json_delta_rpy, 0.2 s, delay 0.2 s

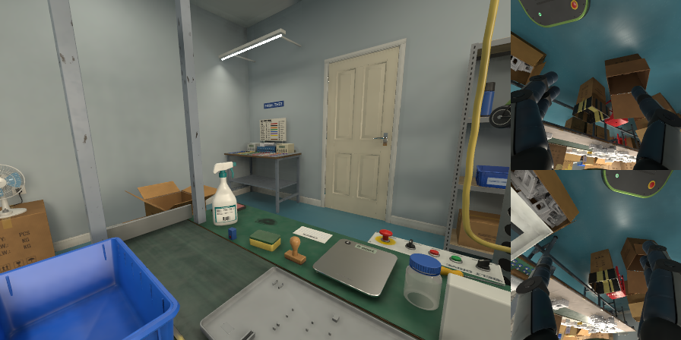R 267 -277 978, 24 7 -97, -27 96 0, 126, tips 0 -75 146, 12 74 147, -12 74 147. L 267 281 978, 25 -7 -97, 28 96 0, 107, tips 0 63 145, 12 -62 147, -12 -61 147. Base. Camera 639 -1507 1139, -97 15 -18, 16 99 -3

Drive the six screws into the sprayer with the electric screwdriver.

{"right": {"position": {"x": 0.4, "y": 0.3, "z": 0.0}}, "left": {"position": {"x": 0.4, "y": 0.3, "z": -0.2}}, "base": {"forward": 31.1, "left": 7.5, "turn_left": -1.0}}
